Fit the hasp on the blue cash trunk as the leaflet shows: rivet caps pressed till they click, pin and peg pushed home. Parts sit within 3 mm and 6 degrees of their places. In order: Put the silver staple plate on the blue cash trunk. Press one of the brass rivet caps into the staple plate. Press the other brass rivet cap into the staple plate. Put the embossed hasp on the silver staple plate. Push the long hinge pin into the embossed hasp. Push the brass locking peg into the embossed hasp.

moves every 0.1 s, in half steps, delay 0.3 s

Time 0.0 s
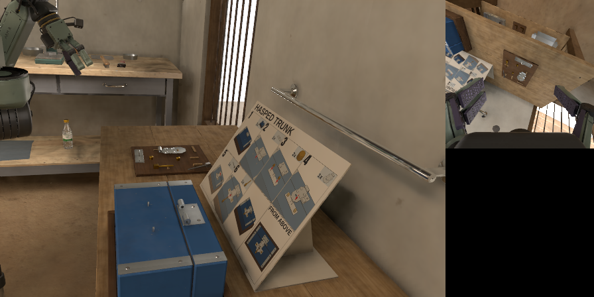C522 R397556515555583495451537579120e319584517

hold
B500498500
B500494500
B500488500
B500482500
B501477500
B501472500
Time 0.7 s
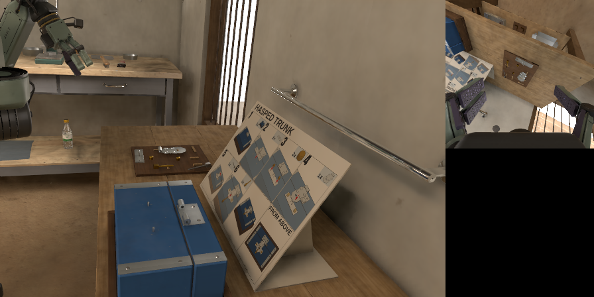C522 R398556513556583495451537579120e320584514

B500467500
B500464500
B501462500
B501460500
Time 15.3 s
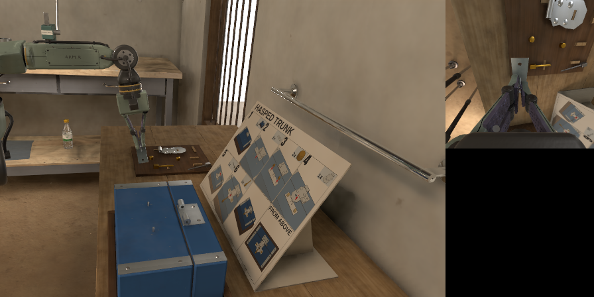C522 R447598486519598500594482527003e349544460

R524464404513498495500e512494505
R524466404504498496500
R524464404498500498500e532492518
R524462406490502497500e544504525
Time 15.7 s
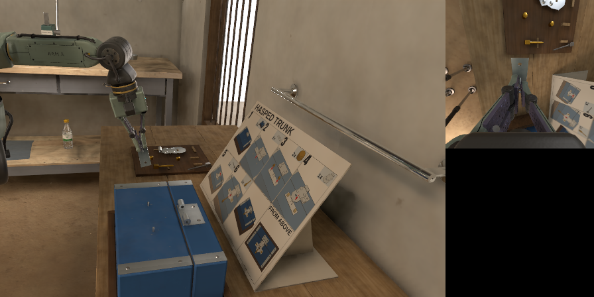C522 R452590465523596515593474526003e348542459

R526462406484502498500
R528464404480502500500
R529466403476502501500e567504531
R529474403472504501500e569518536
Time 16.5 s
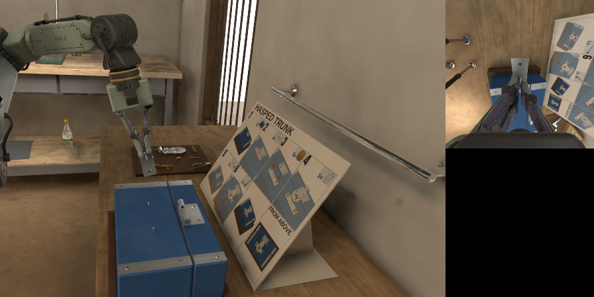C522 R464576421524597489593481530003e370540468

R531498401467504509500e571498510
R529504403471504507500
R526510412475502505500
R519520440481502504500
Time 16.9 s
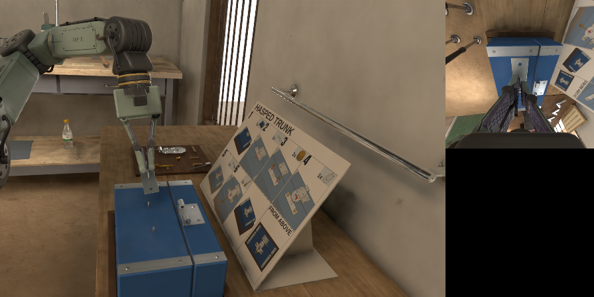C522 R470576401518593468595492531003e386539471

R512528465490502503500
R506524483494500501500
R505516492
R502506498
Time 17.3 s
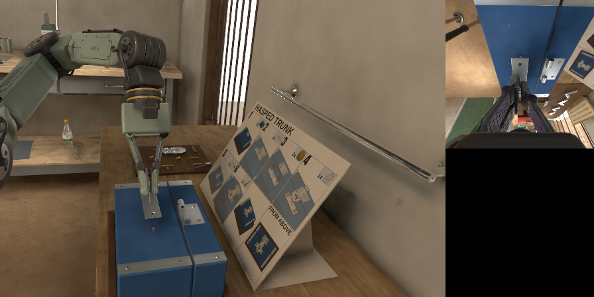C522 R474581387514589456595499530003e396541471

hold
hold
R500500500
hold
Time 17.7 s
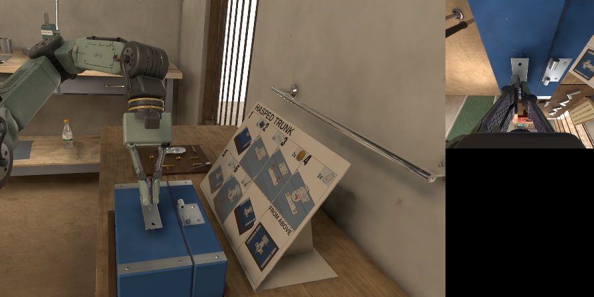C522 R474583386514588455595500530003e397541472

hold
R502502500
R504506500502502500500
R504508498504502500500
R502510500
R500510500
R500510500
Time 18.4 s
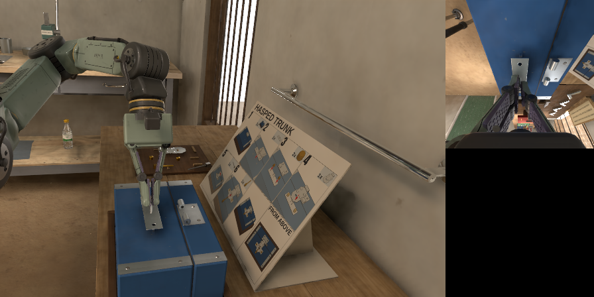C522 R475584386514589456596500529003e398541472

R500510500
R498512500
R500500500500500500500
hold
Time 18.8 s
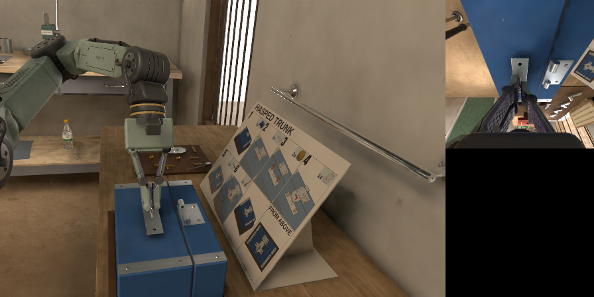C522 R475585386514589456596499529003e398542472

hold
hold
hold
hold
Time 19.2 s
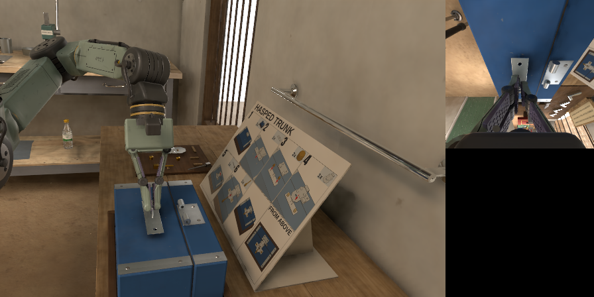C522 R475585386514589456596499529003e398542472

R498492504504500502500
R497484508504498504500
R497484508
R497492508
hold
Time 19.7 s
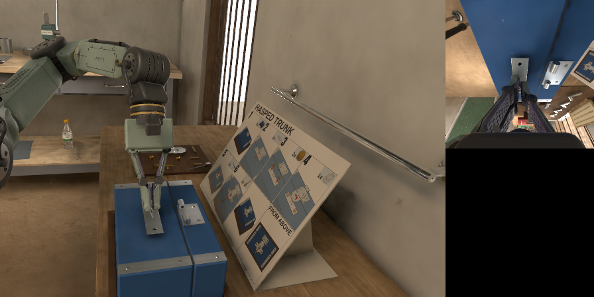C522 R474584387513590458596500530003e398540471

hold
hold
hold
hold
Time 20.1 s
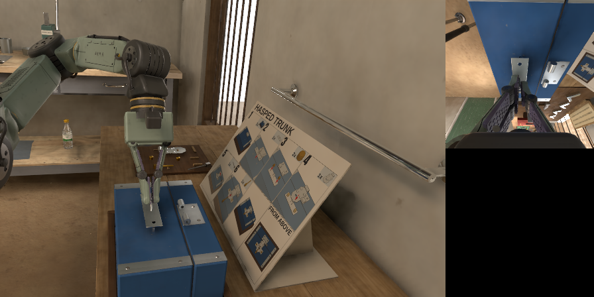C522 R474583388513590458595501530003e397541471

R500502500
R500506500
R502510500
R502510500
R500510500
R500510500500498500500
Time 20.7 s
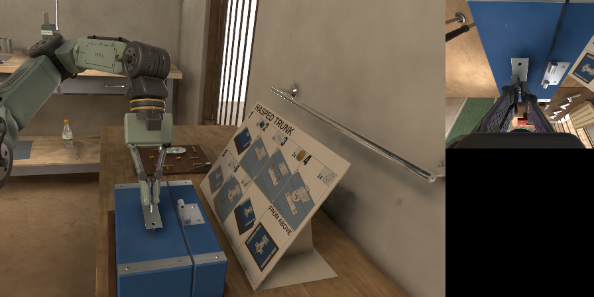C522 R474584388513590458595501530003e398541472

R500510500
R500510500
R500508500
hold
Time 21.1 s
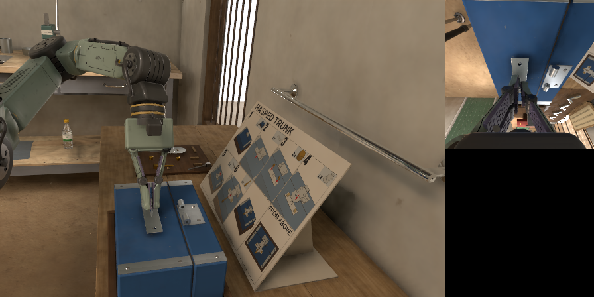C522 R474587388513590458595501531003e398542472

hold
R500502500500500502515
hold
hold
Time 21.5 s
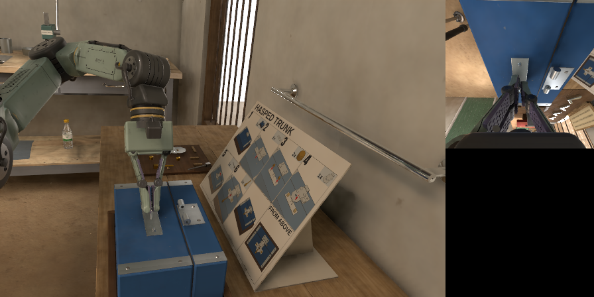C522 R474587388513589457595501531003e397542472

hold
hold
hold
hold
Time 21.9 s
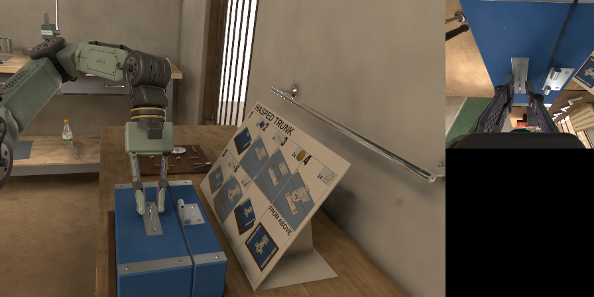C522 R474587388513590457595501531021e398542472

hold
R500492500
R500474502
R500462514504502496500
R499464542515506494500
R500474572525510489500e465478492
R500488597538512484500
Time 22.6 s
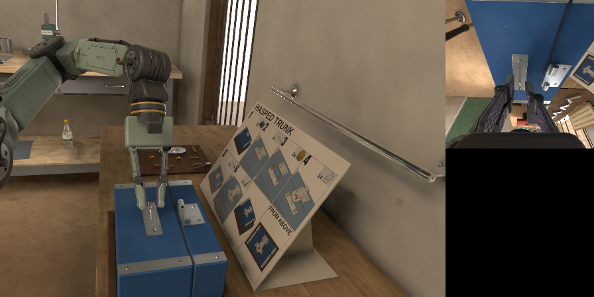C522 R474582390514590460595499530021e397541472

R498498610546516481500e458498496
R498502610550518481500e469524507
R500504615554520482500
R500504615554522486500
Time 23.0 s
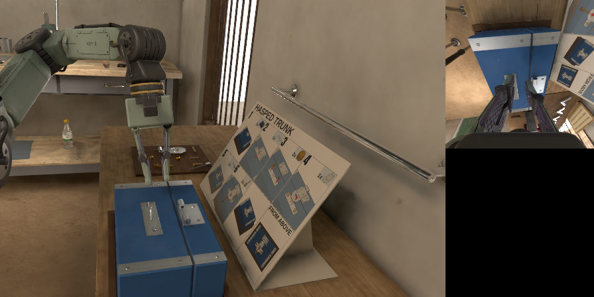C522 R474579408521596480597483519021e388539471

R498510612552522487500
R498522608545522491500e448522498
R498530608541524496500e450524497
R501534607536526502500e456530499
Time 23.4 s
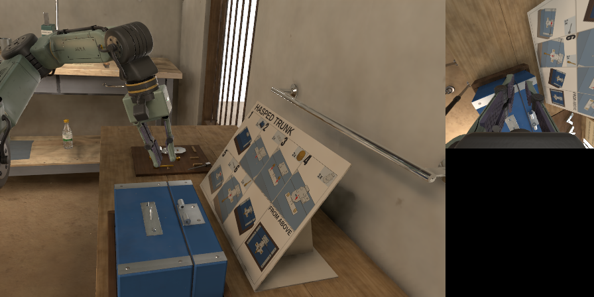C522 R474581436533593516594468491021e379543471

R501534605528524505500e464532498
R503534603521524510500e472530501
R503532607514524516500e484526502
R503532605506524521500e497524506
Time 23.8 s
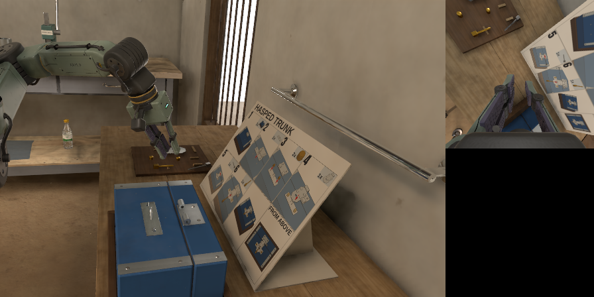C522 R474587456536589530591473470021e369550471

R503532603497524524500e515516508
R505530603489524527500e531510511
R505530603485522529500e547506513
R505530601483522528500e559498512
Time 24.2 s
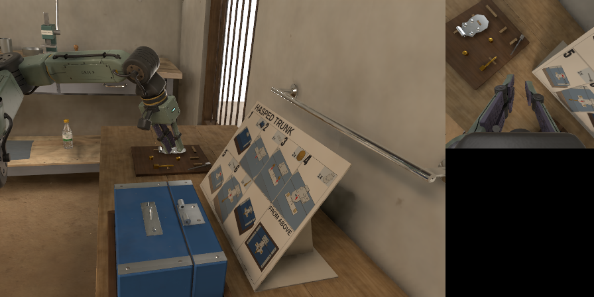C522 R474594479528592527587488452021e369555472

R505530599481520526500e569496511
R505528599479518524500e579500511
R505526585484516518500
R505522569489512513500
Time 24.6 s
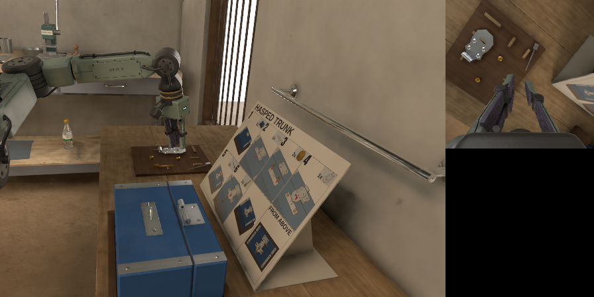C522 R475600501511599511579498439021e381555475

R503516545495506508500
R501508526500504504500
R502504514
hold
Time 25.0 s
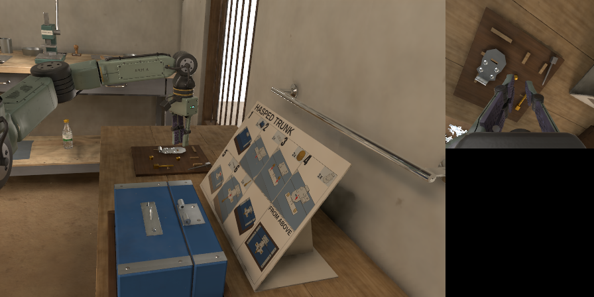C522 R476605517501600500574499432021e395557476

hold
hold
hold
hold
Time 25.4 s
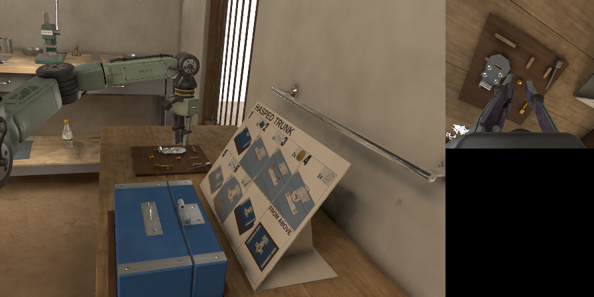C522 R476605518501600500573500432021e396558476

R496516496
R491530491
R489538489
R491538489e484512502
R493534491
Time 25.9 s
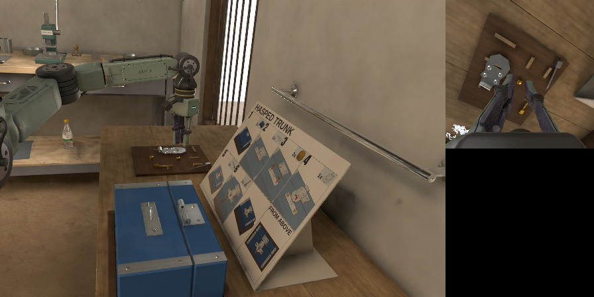C522 R475608517501600500573500432021e395559477

R496526496
R498522498
R500520500
R500512500
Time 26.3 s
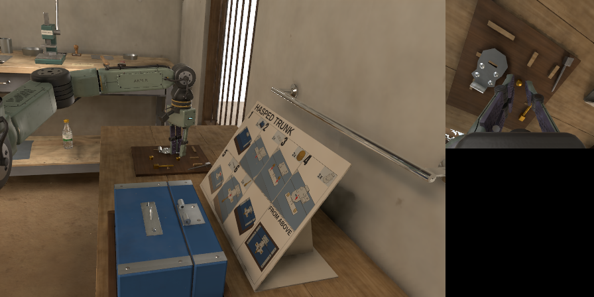C522 R473615515501600500573500432021e392562477

R500504500500500502500
hold
hold
R500500500500500500479
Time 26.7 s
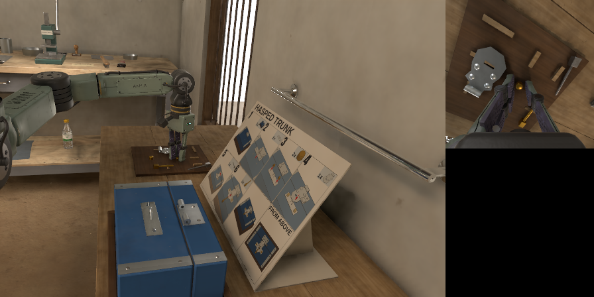C522 R473618515500600500573500432021e392564477

hold
hold
hold
hold
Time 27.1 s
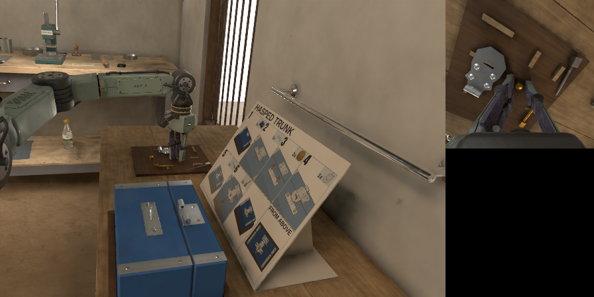C522 R473618515500600500573500432014e392564477

hold
hold
hold
R500482500
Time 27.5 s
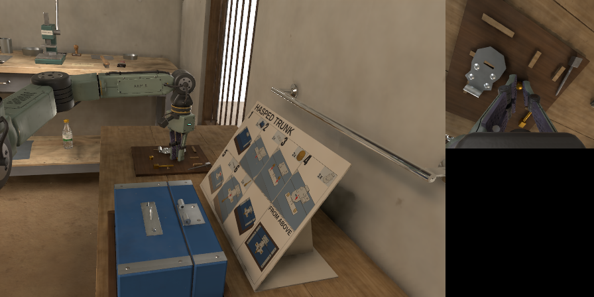C522 R473618515500600500573500432011e392564477

R501466494500500498500
R501458472507500495500
R500460448513500491500e452470493
R500460424517500488500
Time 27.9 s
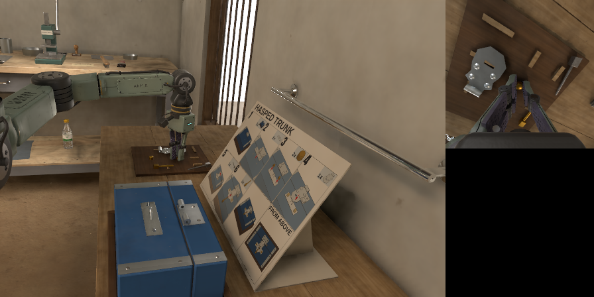C522 R473616515500600500573500432011e392562477

R499462411520500484500
R500464405522500480500
R498464403522500478500e441480484
R500464403518500478500e451480485
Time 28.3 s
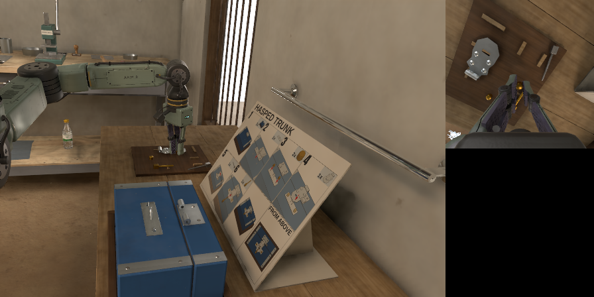C522 R474607503508599511573502432011e380557475

R500466405514500479500e465482486
R500466403510502481500e473486489
R500464403508502483500e489484491
R502462404501502488500e498480496
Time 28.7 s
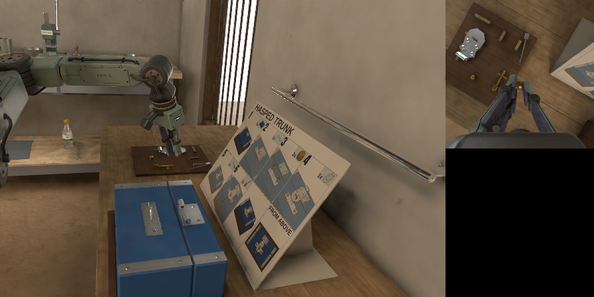C522 R473598479525592529574501432010e369552472

R502462404495502491500e512478497
R502462404490502495500e522476500
R504462406488502499500e532472501
R507460402486504502500e544468501
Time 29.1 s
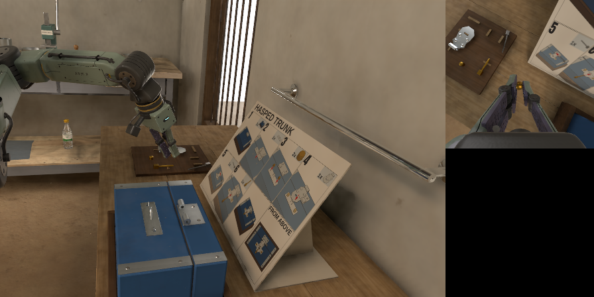C522 R474591460534589531573496431010e368548470

R507464400483504504500e552468500
R507472400481502508500e559466498
R505480396479502512500e580482505
R507490396480502516500e598496508
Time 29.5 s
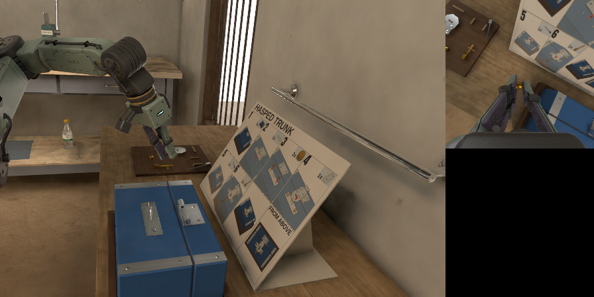C522 R474583440535591524571490431010e377541470

R509496396482502518500e602492501
R509498394484502520500e615498494
R508498392486500521500e614492484
R507498396488500519500e613492474
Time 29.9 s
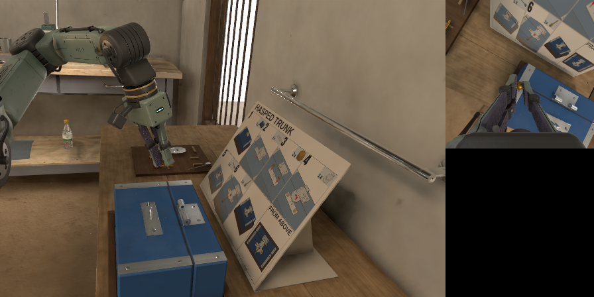C522 R476579415525596509572488431010e396537470

R507498396492500519500e616494466
R507502402494500519500
R505508412496500516500e595494454
R503518438499500510500e576518470
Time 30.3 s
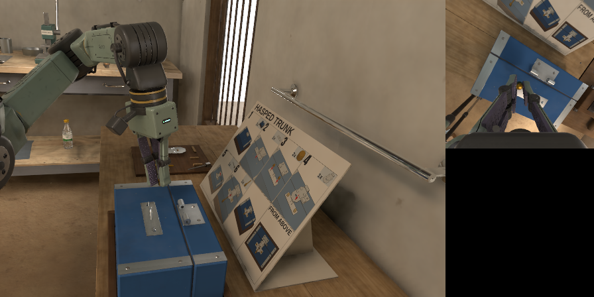C522 R477579392510599501573493432010e422536465

R502528464499500508500e552526483
R502526482e525516493
R501516490e508504497
hold
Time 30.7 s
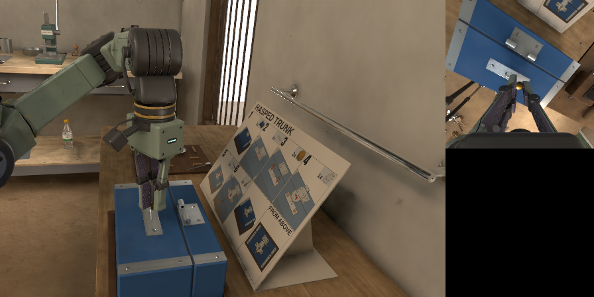C522 R478582378501600500574499432010e438537457

hold
hold
hold
hold
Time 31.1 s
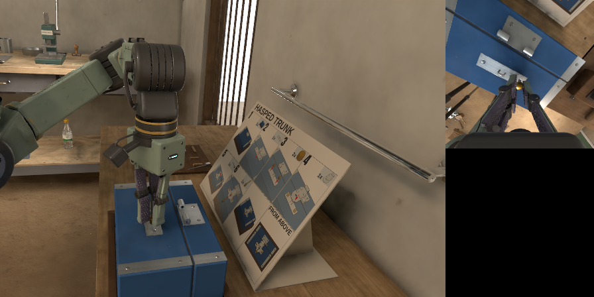C522 R478585376500600500574500432010e439538457

R500508500
R500514500500502500500
R502516500
R502512500
R500512500
R498512500
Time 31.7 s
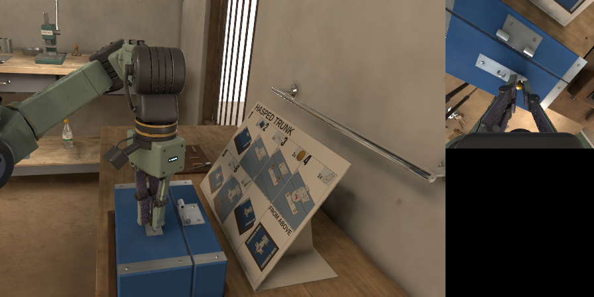C522 R478587376500600500573500432010e440539457

R500514500
R500512502
R502512500
hold
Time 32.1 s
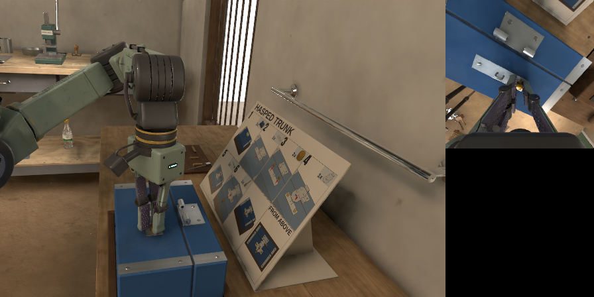C522 R478589376500600500573500432010e440540458

R502508500
R502502500
R502498500
R502496500
hold
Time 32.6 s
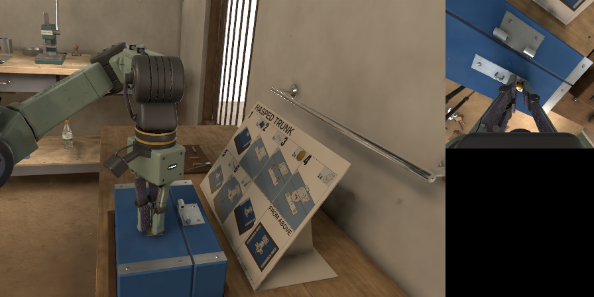C522 R478589376500600500573500432010e440540458

hold
R500500500
hold
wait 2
R500500500500500500510
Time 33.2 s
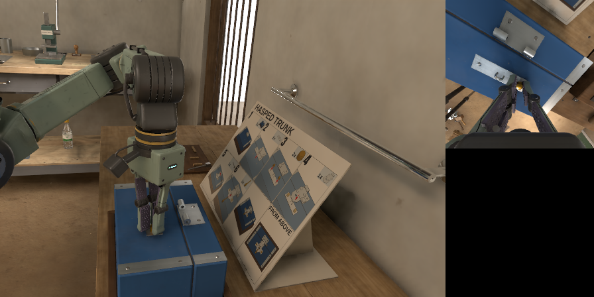C522 R478589376500600500573500432010e440540458

hold
hold
hold
hold
hold
